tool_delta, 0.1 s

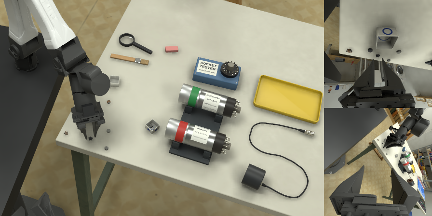R -217 1041 474, 24 53 81, 75 -63 19, 75. L -116 1152 737, 19 81 -56, 95 0 32, 22. Camera 1175, 6 81 59, 100 -7 0

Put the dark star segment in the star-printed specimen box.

L505500506
